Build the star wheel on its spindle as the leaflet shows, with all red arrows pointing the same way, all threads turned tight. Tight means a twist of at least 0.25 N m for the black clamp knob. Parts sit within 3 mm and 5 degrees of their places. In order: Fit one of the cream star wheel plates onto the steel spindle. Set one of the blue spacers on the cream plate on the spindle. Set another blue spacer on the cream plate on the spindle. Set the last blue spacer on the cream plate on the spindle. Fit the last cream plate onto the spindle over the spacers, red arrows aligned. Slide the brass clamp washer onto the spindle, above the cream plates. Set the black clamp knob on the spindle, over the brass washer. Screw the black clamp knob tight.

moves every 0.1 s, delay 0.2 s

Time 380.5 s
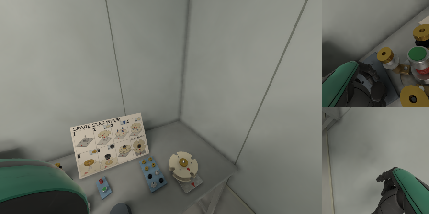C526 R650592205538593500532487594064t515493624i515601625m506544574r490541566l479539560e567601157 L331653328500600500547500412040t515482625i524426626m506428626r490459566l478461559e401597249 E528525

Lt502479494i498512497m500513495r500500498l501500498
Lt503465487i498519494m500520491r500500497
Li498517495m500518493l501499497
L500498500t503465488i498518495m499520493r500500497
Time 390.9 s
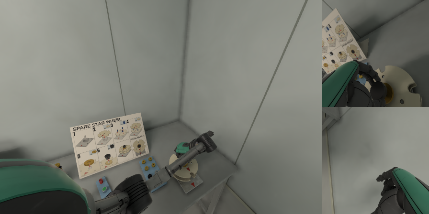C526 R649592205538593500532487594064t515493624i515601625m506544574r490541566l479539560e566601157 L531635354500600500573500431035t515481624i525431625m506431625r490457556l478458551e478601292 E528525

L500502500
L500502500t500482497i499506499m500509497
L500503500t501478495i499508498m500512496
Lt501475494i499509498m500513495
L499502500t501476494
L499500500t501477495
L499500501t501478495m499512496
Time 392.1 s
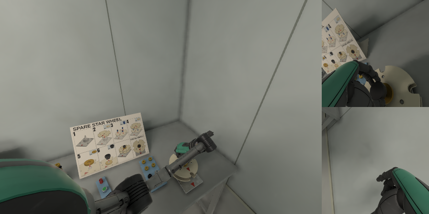C526 R649592205538593500532487594064t515493624i515601625m506544574r490541566l479539560e566601157 L532635355500600500573500431035t515481624i525431625m506431625r490457556l478458551e478601293 E528525

L499501502t501481496
L501500501t501482496i499506499
Li499505499
Lt501483497m500509497
L501501500
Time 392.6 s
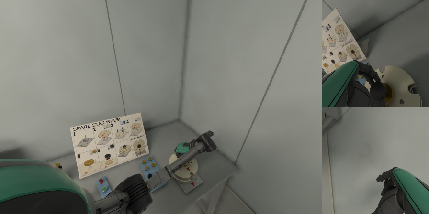C526 R649592205538593500532487594064t515493624i515601625m506544574r490541566l479539560e567601157 L532635355500600500573500431035t515481624i524431625m506431625r490457556l478458551e479601293 E528525

L500502500
L501502501t501484497
L502500501
L501500500
Lt501483497
L501501500
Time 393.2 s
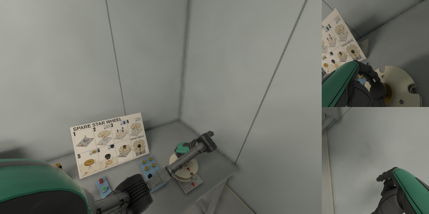C526 R650592205538593500532487594064t515493624i515601625m506544574r490541566l479539560e567601157 L532635355500600500573500432035t514481624i524431625m506430625r490457556l478458551e479601293 E528525

hold
L500502499
L501501500
L502500499
L501500499
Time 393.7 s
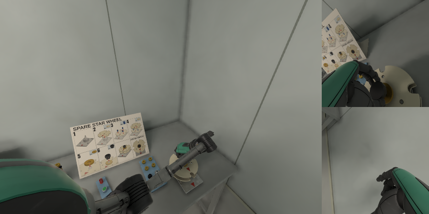C526 R650592205538593500532487594064t515493624i515601625m506544574r490541566l479539560e567601157 L532635354500600500573500431035t515481624i524431625m506430625r490457556l478458551e479601292 E528525

hold
L500501500
L500502500
hold
L501501499
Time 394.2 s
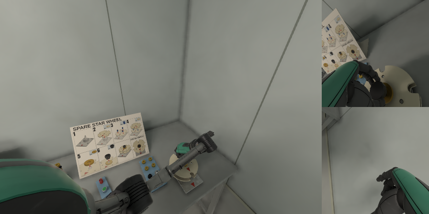C526 R650592205538593500532487594064t515493624i515601625m506544574r490541566l479539560e567601157 L532635354500600500573500431035t515480624i524430625m506430625r490457556l478458551e479601292 E528525

L499500499
hold
L499501500
hold
hold
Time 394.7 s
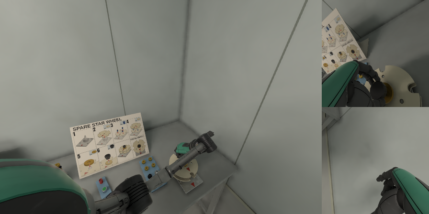C526 R649592205538593500532487594064t515493624i515601625m506544574r490541566l479539560e566601157 L532635354500600500573500431035t515480624i524430626m506430625r490457556l478458551e478601292 E528525

L499501499
L498500499
L499499500
L500500501
Lt500485497
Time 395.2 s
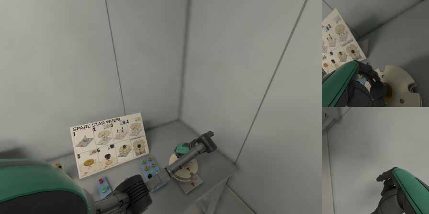C526 R649592205538593500532487594064t515493624i515601625m506544574r490541566l479539560e566601157 L531635354500600500573500431035t516480624i524430626m506430625r490457556l478458551e478601292 E528525

L499501500
L499502500
hold
hold
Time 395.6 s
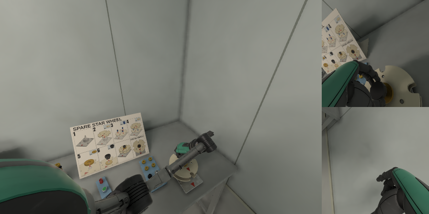C526 R649592205538593500532487594064t515493624i515601625m506544574r490541566l479539560e566601157 L532635354500600500573500431035t515481624i524430625m506430625r490457556l478458551e478601292 E528525

Lt500483497
hold
L500501500
hold
L499500500
L497499500
hold
L497499500t500484497
L498498501
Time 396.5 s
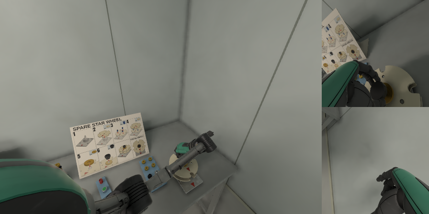C526 R649592205538593500532487594064t515493624i515601625m506544574r490541566l479539560e566601157 L531635354500600500573500431035t515481625i524431625m506431625r490457556l478458551e478601292 E528525

L499498501t499485497i499505499m500508498
L499499501
L500500501t499486497i499504499
hold
L499501500
L499502500t500483497
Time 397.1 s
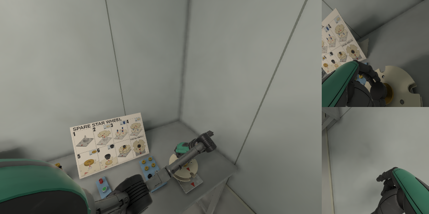C526 R649592205538593500532487594064t515493624i515601625m506544574r490541566l479539560e566601157 L531635354500600500573500431036t515482624i524431625m506431625r490457556l478458551e478601292 E528525

Lt500481496i499506499m500509497
Lt501480496
L497501501
L498500502t500482497
L500500501
hold
L500501501t500484497i499504499m500507497
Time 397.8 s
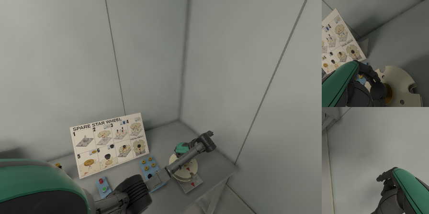C526 R649592205538593500532487594064t515493624i515601625m506544574r490541566l479539560e566601157 L531635355500600500573500431035t515482625i524432625m506431625r490457556l478458551e478601292 E528525

L500502501t500486497i500503499m500507498
Lm500506498
L500501502t501484497m500507498
L500500502t501480496i499506499m500509497
L500500501t501476494i499508498m500511496
hold
L500501500
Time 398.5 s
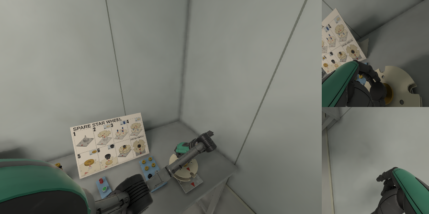C526 R649592205538593500532487594064t515493624i515601625m506544574r490541566l479539560e567601157 L532635355500600500573500431035t515481624i524432625m506431625r490457556l478458551e479601293 E528525

Lt502478495
L499502501
L500501502t502480496i499507499
L501500503
L501500501i499506499m500510497
Lt502481496m500509497
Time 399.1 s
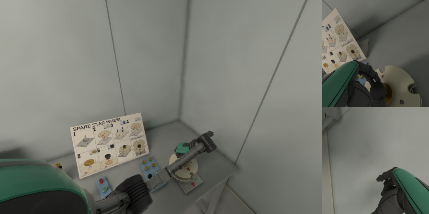C526 R649592205538593500532487594064t515493624i515601625m506544574r490541566l479539560e567601157 L532635355500600500573500431035t515481624i524432625m506431625r490457556l478458551e479601293 E528525

Lt502483497i499505499
L500501500t502484497i499504499m500508497
L500502500
L501501501
